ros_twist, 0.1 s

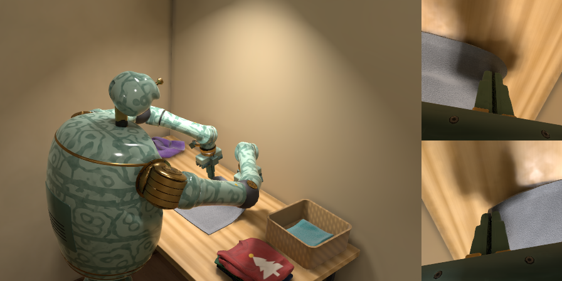R 608 -62 89, 20 2 -98, -98 -1 -20, 3. L 594 156 83, 20 0 -98, 98 -1 20, 2. Base. Camera -548 -1109 1041, 60 68 -42, 76 -64 6

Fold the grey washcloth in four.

right_twist: {linear: {x: -0.060, y: -0.003, z: 0.054}, angular: {x: 0.00, y: 0.00, z: 0.00}}
right_gripper: {position: 0.000}
left_twist: {linear: {x: -0.045, y: 0.000, z: 0.044}, angular: {x: 0.00, y: 0.00, z: 0.00}}
left_gripper: {position: 0.000}
cmd_vel: {linear: {x: 0.000, y: 0.000}, angular: {z: 0.00}}
